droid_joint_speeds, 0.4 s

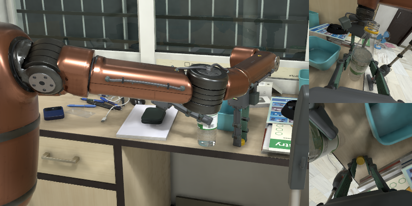R joints 36 76 -22 60 -102 87 -86, 570 -641 22, 0 0 -100, 95 -30 0, 30. L joints 77 -22 -50 47 72 -32 147, 545 -537 103, 2 -92 -39, -100 -3 0, 60. Torso joints 251. Camera -841 -819 713, 88 29 -37, 31 -95 -3

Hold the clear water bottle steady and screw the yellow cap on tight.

[0.00, 0.00, 0.00, 0.00, 0.00, 0.00, 0.00, 0.85, 0.00, 0.00, 0.00, 0.01, -0.01, -0.01, 0.02, 0.62, 0.000]
